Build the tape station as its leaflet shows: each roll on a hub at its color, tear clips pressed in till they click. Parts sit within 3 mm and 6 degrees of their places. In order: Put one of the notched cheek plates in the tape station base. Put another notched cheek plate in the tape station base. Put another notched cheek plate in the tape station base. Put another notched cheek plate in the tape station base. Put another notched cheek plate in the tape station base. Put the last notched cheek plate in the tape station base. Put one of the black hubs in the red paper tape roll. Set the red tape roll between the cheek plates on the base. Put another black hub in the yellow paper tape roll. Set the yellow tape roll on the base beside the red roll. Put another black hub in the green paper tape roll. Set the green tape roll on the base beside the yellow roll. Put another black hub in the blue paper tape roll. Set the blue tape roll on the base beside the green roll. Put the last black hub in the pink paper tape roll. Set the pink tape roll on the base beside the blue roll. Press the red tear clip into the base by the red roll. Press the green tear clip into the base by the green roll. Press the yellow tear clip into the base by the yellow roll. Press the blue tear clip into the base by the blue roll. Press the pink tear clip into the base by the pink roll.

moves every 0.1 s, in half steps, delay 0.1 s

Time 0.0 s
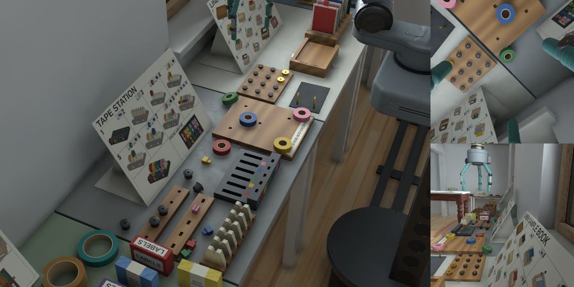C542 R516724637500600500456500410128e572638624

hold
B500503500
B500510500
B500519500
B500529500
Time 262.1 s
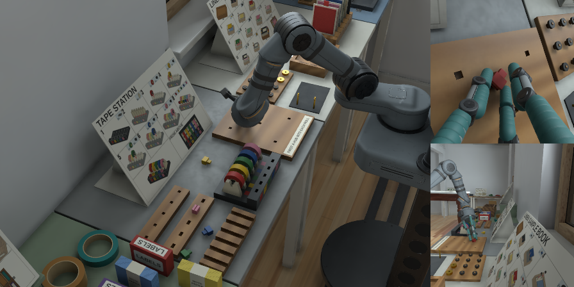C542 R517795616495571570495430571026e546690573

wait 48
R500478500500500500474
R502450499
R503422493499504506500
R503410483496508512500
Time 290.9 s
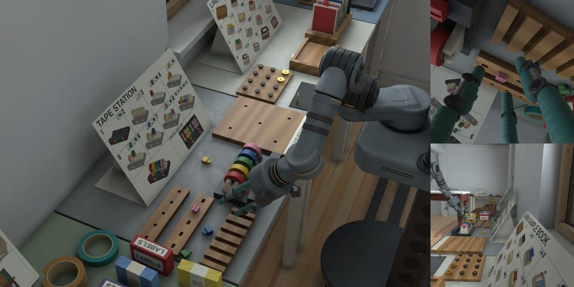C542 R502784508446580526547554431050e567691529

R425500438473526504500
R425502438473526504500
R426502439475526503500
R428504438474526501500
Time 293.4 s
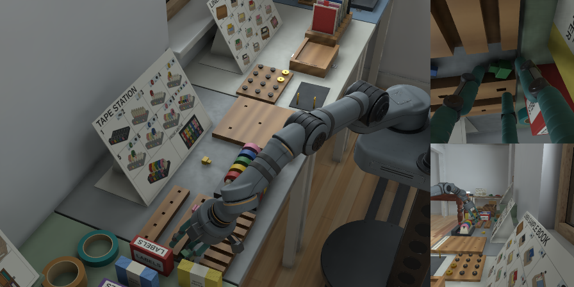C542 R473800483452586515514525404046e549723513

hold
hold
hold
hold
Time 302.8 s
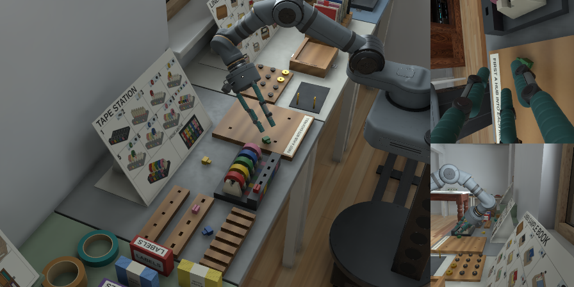C542 R535786594546561435412542477036e547709634

R496522491485504496500
R498516494
R499506498
hold
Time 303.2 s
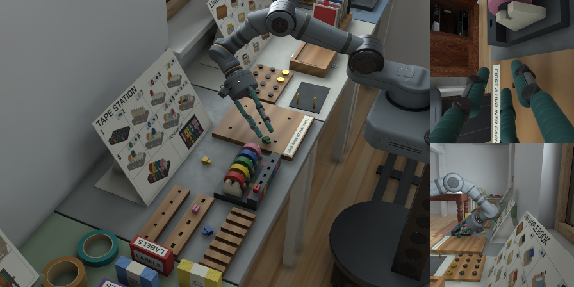C542 R534790593546553429413542474036e545714636

hold
R500506500500502500500
R502512499
R502518499
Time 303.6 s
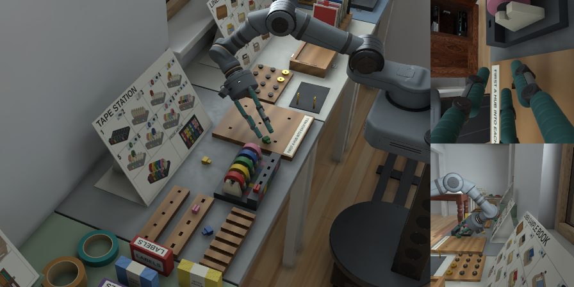C542 R534791592545553428413542475036e545715636

R500520500
R498516501
R498512501
R500508500
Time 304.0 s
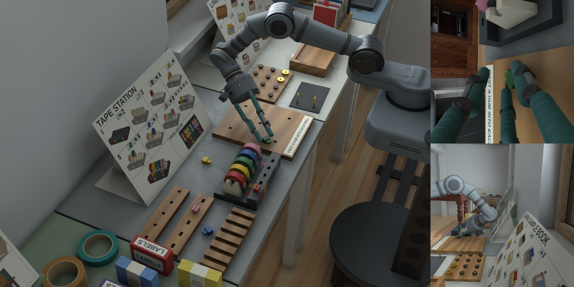C542 R534794593546553428413542475036e544717636

hold
hold
hold
R500500500500500500483
hold
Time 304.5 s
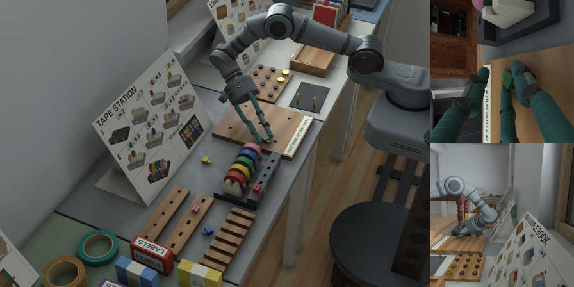C542 R534795592545553428413542475036e544718636

hold
hold
hold
hold
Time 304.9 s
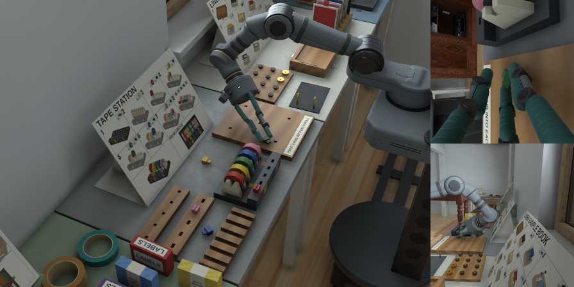C542 R534795592545553428413542475026e544718636

hold
hold
R500476500500500500490
R499450498503500501500
R500430490507498507500
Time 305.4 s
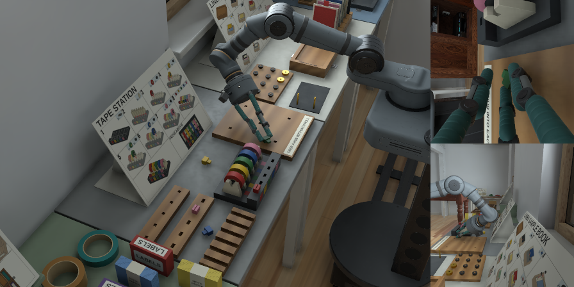C542 R534791593545553428412542476026e546713636

R502424479512494514500
R503448469518490519500
R502480464522488524500
R501496463523488526500
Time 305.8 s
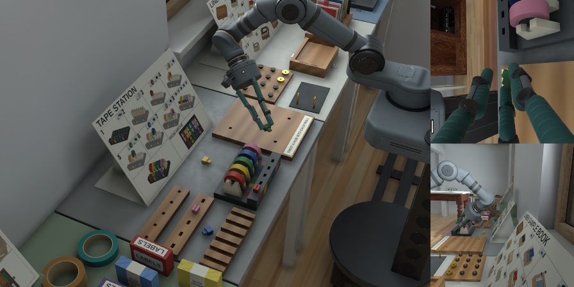C542 R534779587541566437409533476026e554695626

R501500463523490526500
R502502464523490526500
R501502463523490526500
R499502464524490527500
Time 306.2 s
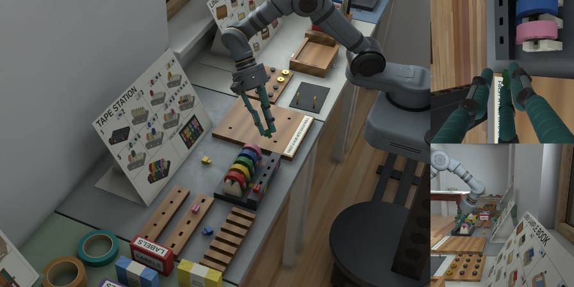C542 R535779578528585455405517472026e563684615

R499502464524490527500
R500500466523490526500
R500500466523488526500
R499502464524488527500
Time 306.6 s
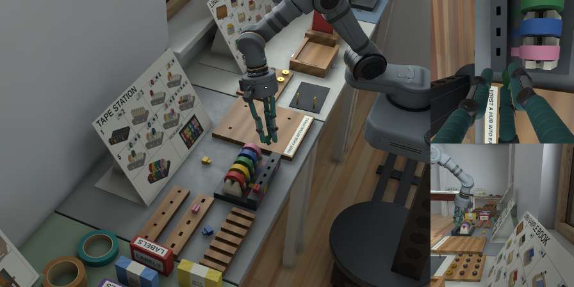C542 R535779571515594470406505468026e573677603

R501502463524490527500
R501500463524490527500
R499498464524490527500
R499498464524490524500
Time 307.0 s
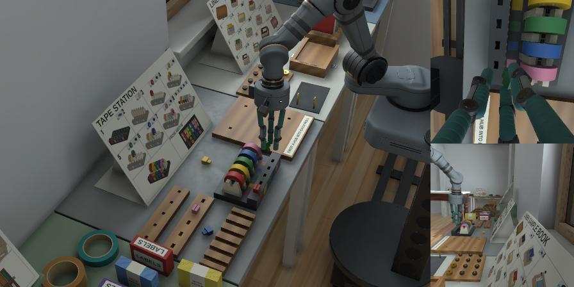C542 R535780563496599488409492460026e582673593

R501500463524490524500
R500500461524490527500
R499500464524490527500
R499498464524490527500
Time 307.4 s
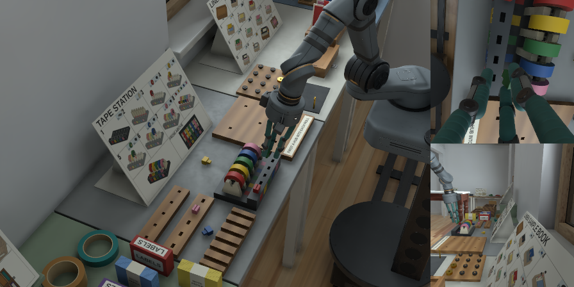C542 R535780555477597505415482450026e589672580

R499500464524492527500
R499510464523492526500
R499522467522492524500
R500534478514494517500
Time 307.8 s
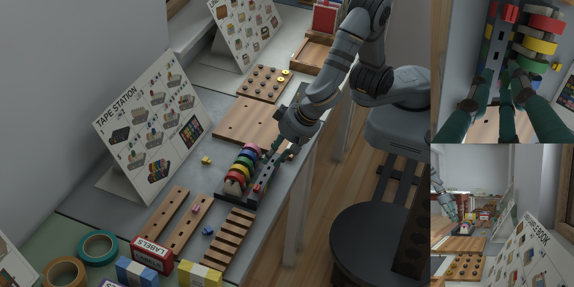C542 R535781547458589518423475441026e591674564

R500540493506498508500
R501528502
R499510503500500500500
hold
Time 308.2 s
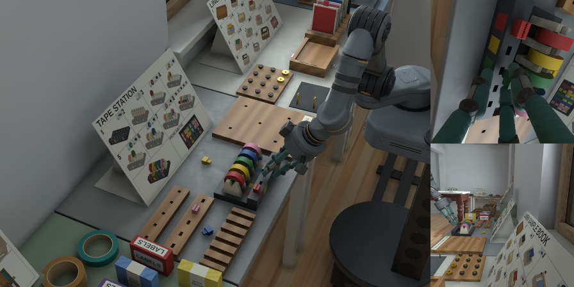C542 R535788545452585521426474438026e589678559

hold
R499504503
R499506503
R499506503501500502500
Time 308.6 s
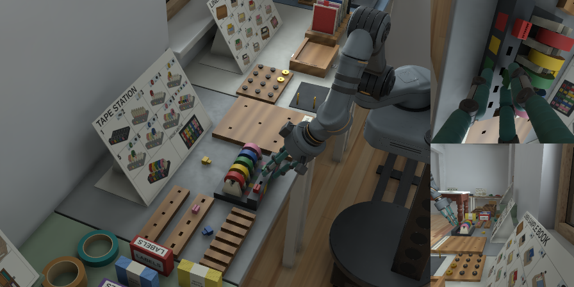C542 R535788545452585522426474438026e589678559

R500506500
R500508500
R500510500
R500512500
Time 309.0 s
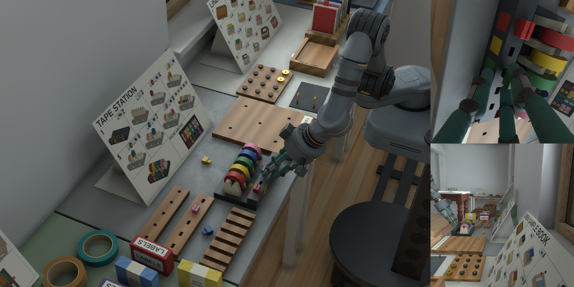C542 R535790545451585522426474438026e588679557

R500510500
hold
hold
hold
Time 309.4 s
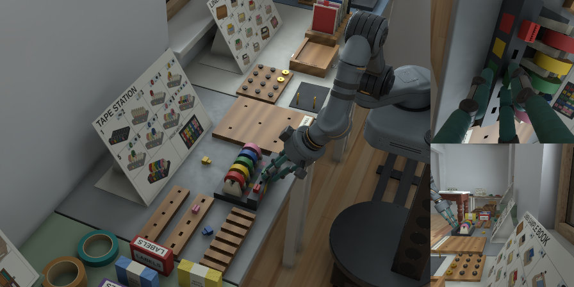C542 R535791545451585522426474438026e588680557

R500506500
R500512500
R500516500
R500524500
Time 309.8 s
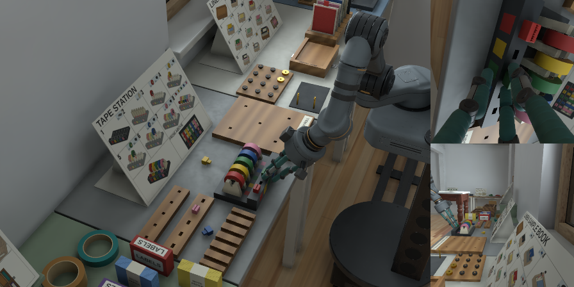C542 R535792545450584522426473438026e588680555

R501524502
R501522502
R501514502
R501504502
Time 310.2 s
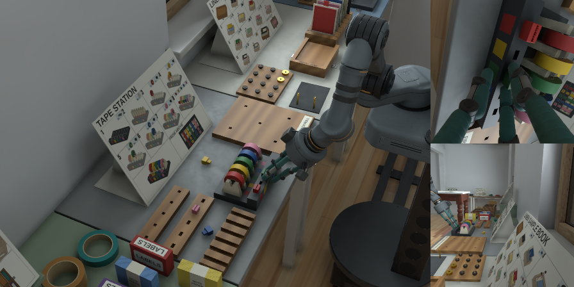C542 R535792545450584522426472438026e588681555

R500498500
R500496500
R500494500
hold
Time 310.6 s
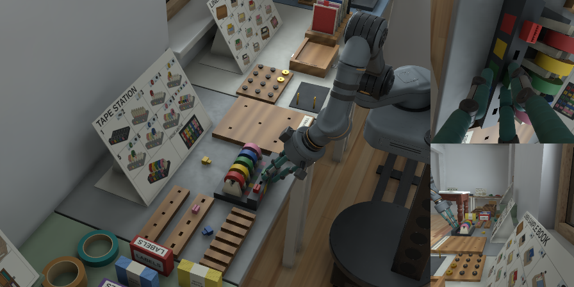C542 R535792545452585522426474438026e588680556

hold
R501498502500500500510
R503500501500500500508
hold
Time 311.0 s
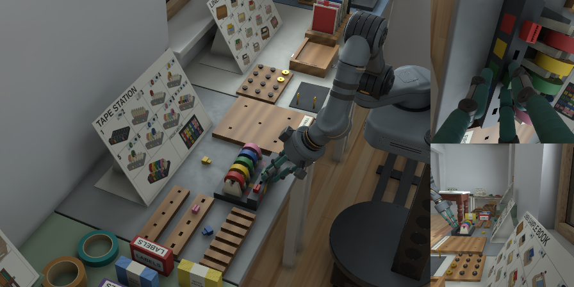C542 R535792545452585522426474438033e588680557

R502500499
R500486500
R500472500
R500468500
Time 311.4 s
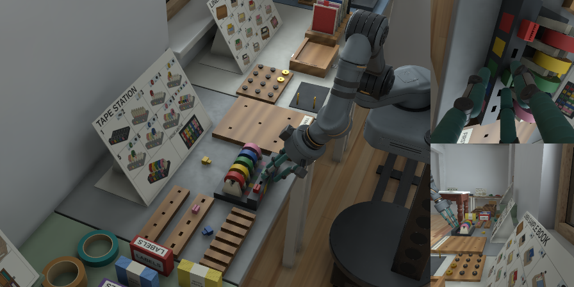C542 R535789545452585522426474438034e589678558

R500470500
R500482500
hold
hold
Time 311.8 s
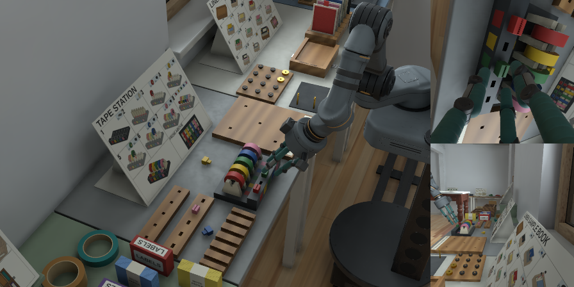C542 R535785545452585522426474438034e591676561

hold
hold
B500505500
B500517500
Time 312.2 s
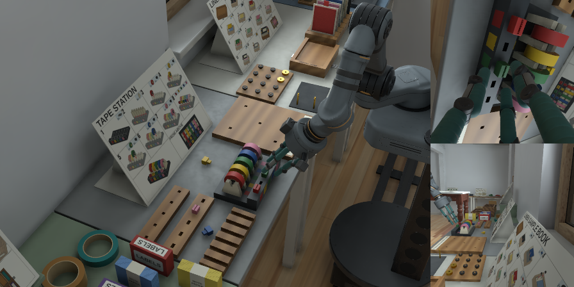C542 R535784545452585522426474438034e590676560

B500532500
B499544500
B499548501
B500544501
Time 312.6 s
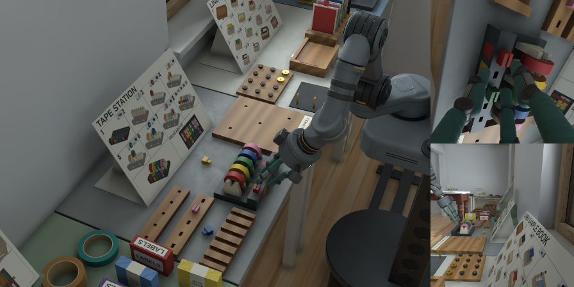C542 R528785528452585522426474438034e583676544

B500532500
B500516500
hold
hold
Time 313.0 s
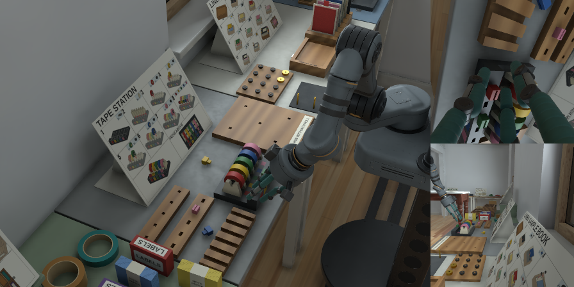C542 R524785520452585522426474438034e579676536

hold
hold
hold
hold
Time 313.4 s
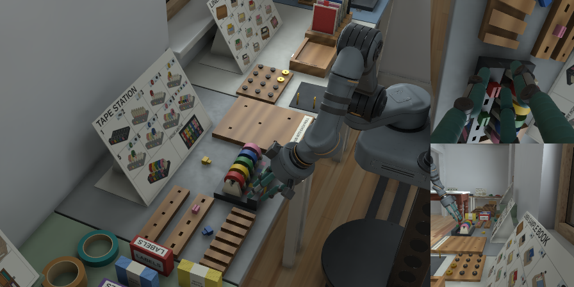C542 R524785521452585522426474438034e579676536

R498478504500502500503
R493458507499504498500
R483460524493514493500
R468472544489524488500
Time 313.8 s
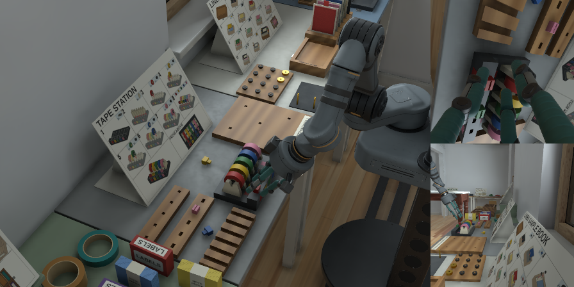C542 R522778523455587522422474443037e580674542

R459488553488528486500
R459498553487530485500
R461502552487530485500
R461502552486530488500
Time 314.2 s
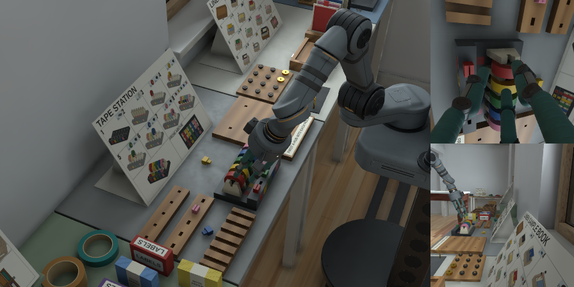C542 R513776534471593522409480464037e572675550

R461502552486530488500
R461500552488530486500
R461500552488530486500
R461502552486530488500
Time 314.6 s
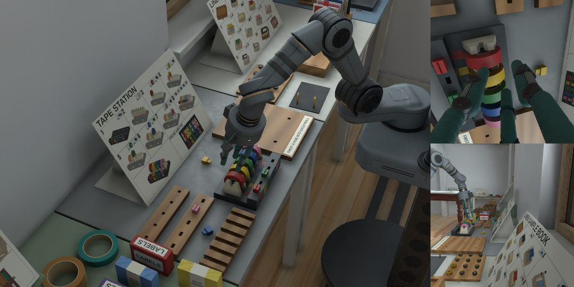C542 R504777546486597517401488488037e562678557

R461502552486530488500
R461500552486530488500
R459500550486530488500
R459502550488530486500
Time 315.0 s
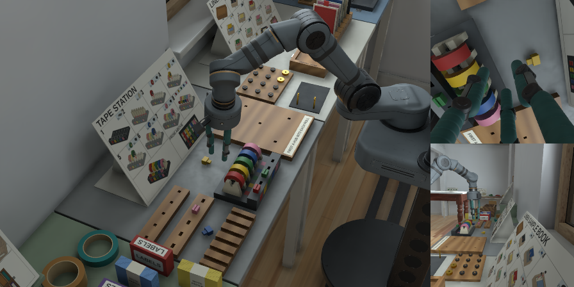C542 R495777557499600509401498512037e550685565

R459502550488530486500
R459504550486530488500
R461512552486530488500
R461528549488528486500
